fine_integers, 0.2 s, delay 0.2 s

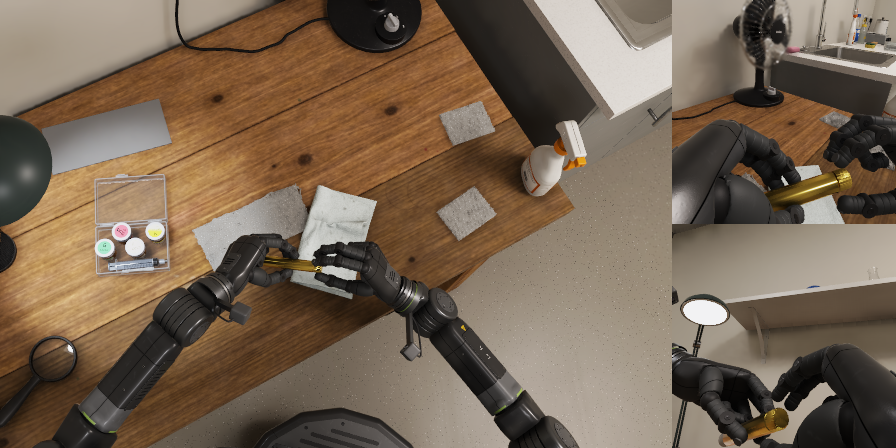R 409 195 174, -10 98 -19, 37 22 90, 33, tips 14 23 125, 24 71 125, 6 71 126, -10 41 60, -22 41 54. L 403 254 165, 28 -67 -69, -96 -16 -24, 12, tips 15 -32 124, 25 -61 125, 6 -57 125, -10 -43 56, -22 -42 50. Camera 78 187 1426, 32 0 -95, 27 -96 8
40924,19460,17429,-3335,-21837,-17605,3299,1448,2299,12452,2366,7087,12513,619,7110,12582,-1025,4131,5997,-2229,4087,5440,40331,25403,16473,19206,-17933,10284,1186,1506,-3207,12381,2467,-6071,12518,646,-5714,12508,-988,-4324,5562,-2199,-4203,5043

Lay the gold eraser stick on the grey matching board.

40966,18846,17649,-3253,-21880,-17680,3421,1457,2200,12449,2355,7183,12510,616,7184,12581,-1008,3930,6456,-2133,3935,5863,40433,26072,16374,19250,-17893,10298,0,1640,-4793,11878,2275,-5389,12298,592,-4983,12117,-1003,-4260,5588,-2153,-4159,5078
